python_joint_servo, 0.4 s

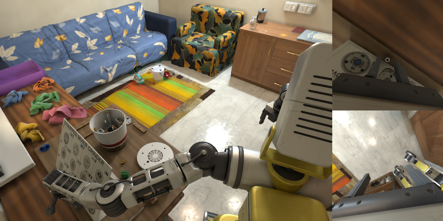R joints 93 26 -82 105 -85 98 -56, 399 -61 249, 1 0 -100, -71 -70 0, 102. L joints 104 130 -113 48 -89 75 -85, -91 740 63, 0 0 -100, 9 100 0, 38. Torso joints 403. Base. Camera -319 218 927, 71 23 -67, 28 -96 -3
right.servo_j([1.619, 0.460, -1.428, 1.831, -1.491, 1.716, -0.971])
right.gripper.move(0.102)
left.servo_j([1.819, 2.265, -1.977, 0.840, -1.550, 1.308, -1.485])
left.gripper.move(0.038)
torso.move(0.403)
base.move(0.000, 0.000, 0.000)

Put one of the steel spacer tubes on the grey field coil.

left.servo_j([1.896, 2.249, -2.058, 0.783, -1.556, 1.266, -1.508])
